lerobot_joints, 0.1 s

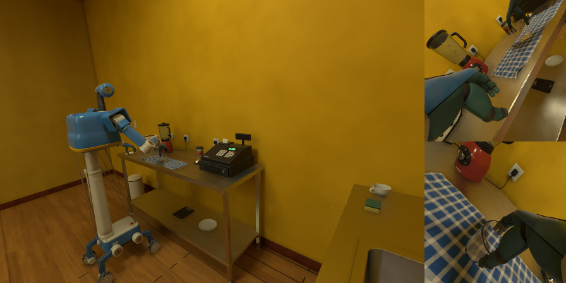R joints 22 40 -42 108 18 -66 46, 537 -143 74, 0 1 -100, 99 15 0, 70, tips 14 4 126, 21 90 127, 4 87 126. L joints -28 41 -9 130 34 -44 -2, 370 241 79, 15 -7 -99, -89 41 -17, 40, tips 15 -19 125, 21 -74 125, 4 -74 126. Torso joints 827. Base. Camera -655 -1921 656, 73 65 -22, 65 -75 -6
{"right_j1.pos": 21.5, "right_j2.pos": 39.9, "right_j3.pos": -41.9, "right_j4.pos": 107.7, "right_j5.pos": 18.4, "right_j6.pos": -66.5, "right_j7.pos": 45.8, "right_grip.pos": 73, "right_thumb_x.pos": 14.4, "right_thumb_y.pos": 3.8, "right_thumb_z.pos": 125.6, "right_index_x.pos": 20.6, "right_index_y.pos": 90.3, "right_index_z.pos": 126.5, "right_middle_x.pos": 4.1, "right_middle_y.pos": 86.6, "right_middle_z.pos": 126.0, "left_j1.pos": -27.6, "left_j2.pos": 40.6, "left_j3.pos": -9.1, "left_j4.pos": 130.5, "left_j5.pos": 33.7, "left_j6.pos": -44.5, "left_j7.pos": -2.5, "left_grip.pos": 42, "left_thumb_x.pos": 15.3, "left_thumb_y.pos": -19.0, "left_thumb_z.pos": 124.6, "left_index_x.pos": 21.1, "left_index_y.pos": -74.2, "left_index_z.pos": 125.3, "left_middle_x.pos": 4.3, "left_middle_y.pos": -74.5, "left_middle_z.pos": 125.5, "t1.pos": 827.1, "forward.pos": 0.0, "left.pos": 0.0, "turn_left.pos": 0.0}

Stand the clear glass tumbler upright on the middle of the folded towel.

{"right_j1.pos": 21.2, "right_j2.pos": 39.7, "right_j3.pos": -42.0, "right_j4.pos": 107.5, "right_j5.pos": 18.0, "right_j6.pos": -66.1, "right_j7.pos": 45.9, "right_grip.pos": 57, "right_thumb_x.pos": 15.4, "right_thumb_y.pos": 23.8, "right_thumb_z.pos": 125.6, "right_index_x.pos": 19.8, "right_index_y.pos": 76.5, "right_index_z.pos": 127.3, "right_middle_x.pos": 4.2, "right_middle_y.pos": 76.9, "right_middle_z.pos": 124.7, "left_j1.pos": -27.6, "left_j2.pos": 40.6, "left_j3.pos": -9.1, "left_j4.pos": 130.5, "left_j5.pos": 33.7, "left_j6.pos": -44.4, "left_j7.pos": -2.5, "left_grip.pos": 42, "left_thumb_x.pos": 15.2, "left_thumb_y.pos": -18.4, "left_thumb_z.pos": 124.7, "left_index_x.pos": 21.2, "left_index_y.pos": -74.9, "left_index_z.pos": 125.4, "left_middle_x.pos": 4.3, "left_middle_y.pos": -74.6, "left_middle_z.pos": 125.6, "t1.pos": 827.2, "forward.pos": 0.0, "left.pos": 0.0, "turn_left.pos": 0.0}
